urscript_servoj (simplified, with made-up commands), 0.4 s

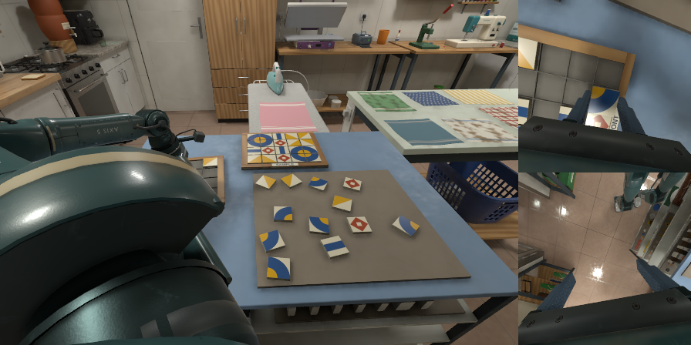R joints 13 116 14 116 -55 101 -150, 300 -375 1241, 0 0 -100, 0 100 0, 110. L joints 89 122 -105 100 -80 66 -53, 211 601 957, 22 -12 -97, -46 -89 1, 47. Torso joints 465. Base. Head 55 38. Camera 79 71 1406, 45 65 -61, 82 -57 0
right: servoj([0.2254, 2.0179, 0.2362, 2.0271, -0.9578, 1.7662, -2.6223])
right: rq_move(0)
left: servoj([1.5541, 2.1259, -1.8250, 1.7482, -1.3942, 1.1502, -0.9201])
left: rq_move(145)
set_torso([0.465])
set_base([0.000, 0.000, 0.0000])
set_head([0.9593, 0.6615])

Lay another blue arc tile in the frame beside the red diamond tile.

left: servoj([1.5534, 2.1162, -1.8607, 1.7404, -1.3939, 1.1161, -0.9347])
left: rq_move(164)
set_base([0.000, 0.000, 0.0001])
set_head([0.9576, 0.6618])
